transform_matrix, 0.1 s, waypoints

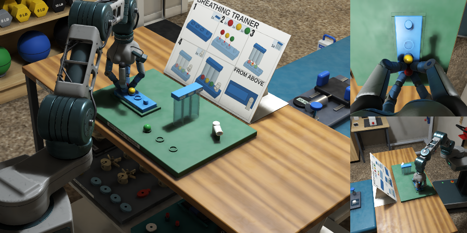R 556 395 67, 0 0 -100, -80 60 0, 19, tips 0 -19 157, 19 0 157, 0 19 157, -19 0 157. Camera -203 -1054 1035, 46 69 -56, 84 -54 2
matrix: -0.597 -0.802 -0.001 0.556 -0.802 0.597 -0.004 0.395 0.004 -0.002 -1.000 0.067; gripper: 0.019; thumb: 0.000 -0.019 0.157; index: 0.019 0.000 0.157; middle: 0.000 0.019 0.157; ring: -0.019 0.000 0.157

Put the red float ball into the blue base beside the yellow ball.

matrix: -0.597 -0.802 0.002 0.556 -0.802 0.597 0.001 0.395 -0.002 -0.001 -1.000 0.065; gripper: 0.005; thumb: 0.000 -0.014 0.155; index: 0.012 0.000 0.154; middle: 0.000 0.012 0.154; ring: -0.012 0.000 0.155
